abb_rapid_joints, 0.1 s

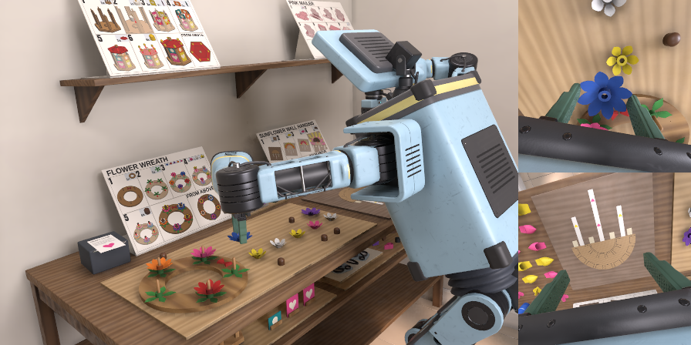R joints 4 121 34 112 119 -86 36, 424 -370 285, 0 0 -100, 0 100 0, 110. L joints 110 67 -90 113 -95 85 -73, 457 346 84, 1 0 -100, -87 49 -1, 68. Torso joints 406. Base. Camera -467 1177 600, 68 -69 -26, -72 -69 -6
T_ROB_R: MoveAbsJ [3.7,121.0,34.0,111.6,119.0,-86.1,35.8], vmax, fine, tool0;
T_ROB_R: g_MoveTo 110.0;
T_ROB_L: MoveAbsJ [110.3,66.7,-90.2,112.6,-95.0,84.9,-73.3], vmax, fine, tool0;
T_ROB_L: g_MoveTo 68.1;
Set_torso [405.9];
Set_base [0.0,0.0,0.0];

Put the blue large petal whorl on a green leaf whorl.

T_ROB_L: MoveAbsJ [110.9,74.2,-88.8,113.8,-93.3,86.7,-83.3], vmax, fine, tool0;
T_ROB_L: g_MoveTo 56.3;
Set_base [-0.1,0.1,0.0];
